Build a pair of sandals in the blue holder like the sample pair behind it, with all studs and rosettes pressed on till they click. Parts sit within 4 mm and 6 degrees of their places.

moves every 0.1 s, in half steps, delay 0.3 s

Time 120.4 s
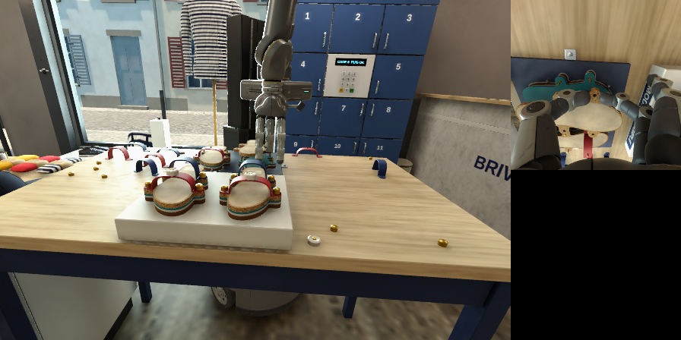C521 R512552430500600495495495400014t500479659i530595676m500516661r470598675e525391467

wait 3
R513510507504502500500
R523522512508504501500
R519524509506502502500
R508522503
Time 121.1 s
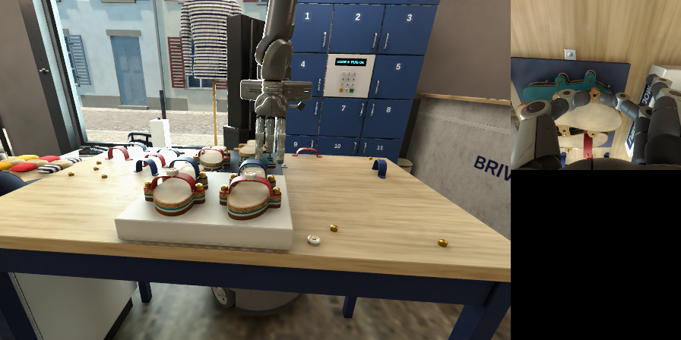C521 R512552430500600496495496400014t500479659i530595676m500516661r470595676e526392466

R500520502
R500518500
R500518500
R500516502
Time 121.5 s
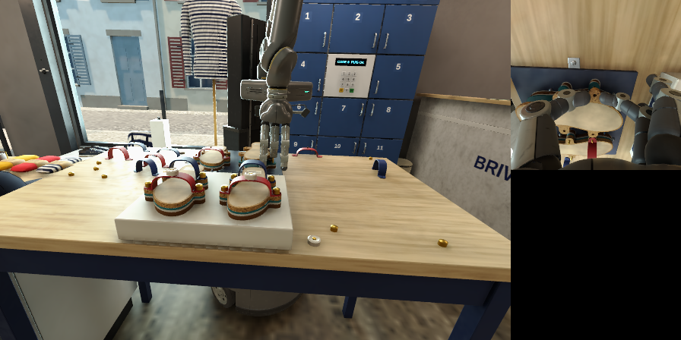C521 R515558432500600499493499400014t500479659i530595676m500516661r470595676e528395461

R500510500
hold
hold
hold
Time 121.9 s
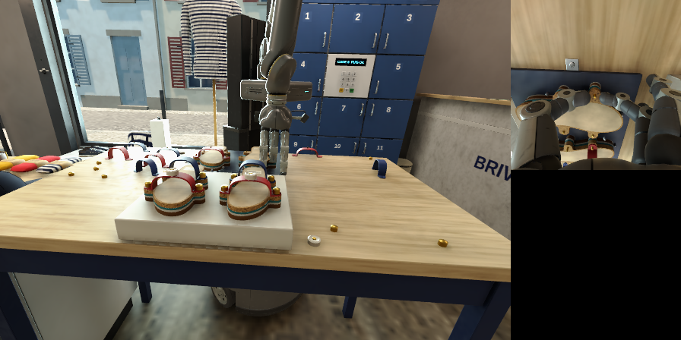C521 R515562432500600499493499400014t500479659i530595676m500516661r470595676e526398458

Rt500512493m500482491
Rt500504498m500494497
Rt500499500m500501500
Rt500498500m500502500
Rt500496500m500504500
Rt500496500m500505500
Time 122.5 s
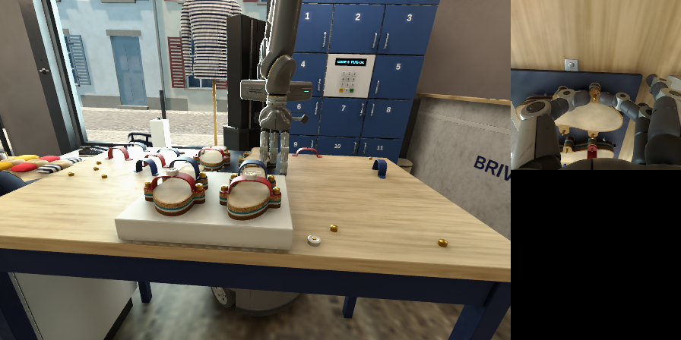C521 R515562432500600499493499400014t500479659i530595676m500516661r470595676e526398458

Rt500498500i500514493r500514492
Rt500500499i500520489r500522487
Rt500501499i500522486r500523485
Ri500515489r500516489
Rt500501500i500511491r500509492
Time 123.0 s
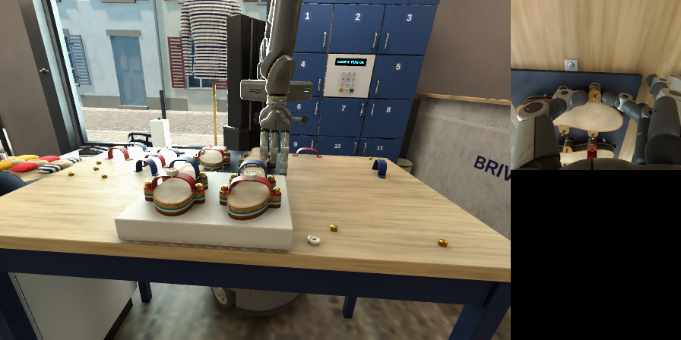C521 R515562432500600499493499400022t500475659i530602673m500521661r470602673e526398458

Rr500505495
Ri500504497r500503497
R500498502i500502498
R500486500i500501499
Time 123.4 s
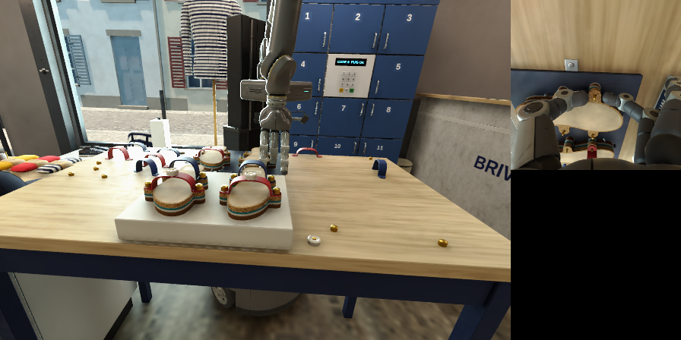C521 R515562432500600499493499400021t500476658i530621660m500521661r470622660e526398458

R500474500t500498500m500502499r500501500
R504466502500498500500
R514462501502492500500
R540466499502482500500m500501500
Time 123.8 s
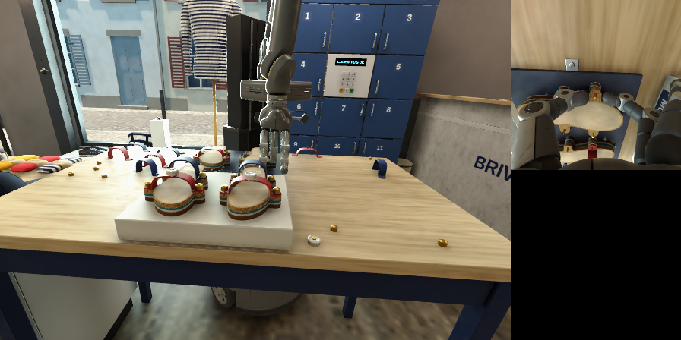C521 R515559432500600499493499400021t500476658i530624657m500521661r470624657e527396461

R568474499500472500500
R590480501500462500500
R602486502500454500500
R606490502500452500500
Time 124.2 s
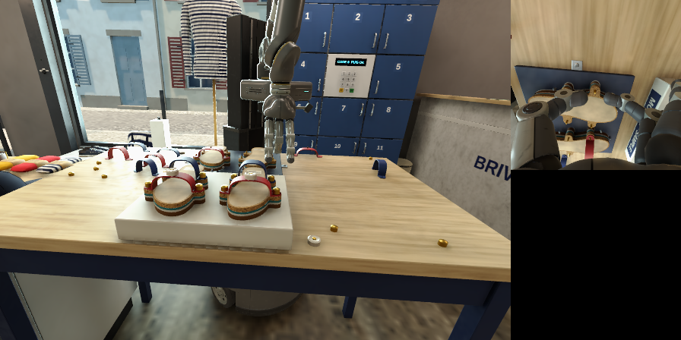C521 R522552432500600499503499400025t500475658i530624657m500523660r470625657e534391470

R604494502502450500500
R606496502502448500500
R606496502500446500500
R606496502500446498500
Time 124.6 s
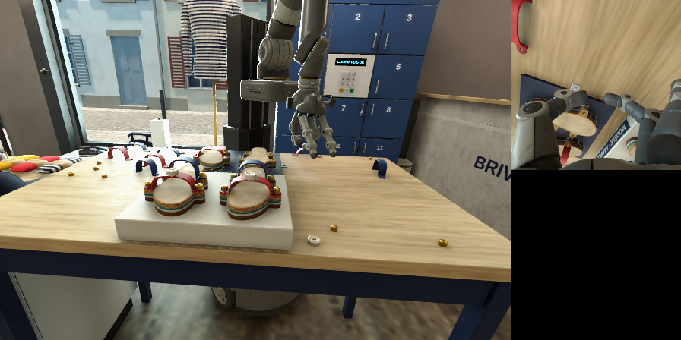C521 R544549433500600500538500407025t500475658i530624657m500523660r470625657e544390475

R604496502500448498500e539510509
R604496500500448498500
R608496501500450500500
R606498502500452500500
